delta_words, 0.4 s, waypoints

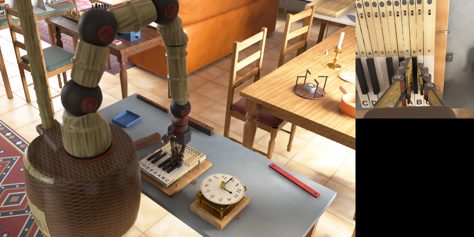R 21 1028 1239, -1 100 1, 74 2 -67, 10. Base. Camera 1095, 1 54 84, 100 -2 0

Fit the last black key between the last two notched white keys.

R down 2 tipaway 0 open 10 B500500500
